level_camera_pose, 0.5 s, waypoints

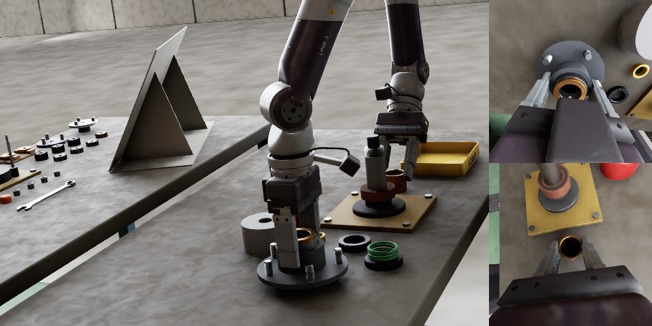R 236 484 1530, -30 77 -57, -88 0 47, 43. L 28 470 1161, -1 100 0, 45 0 89, 74. Base. Camera 520, -3 27 96, 99 12 0
R559621633470577443412500547043 L507617540499600500545500589074 B500500500

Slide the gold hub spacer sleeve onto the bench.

R559621633470577443412500547060 L507616540499600500545500589063
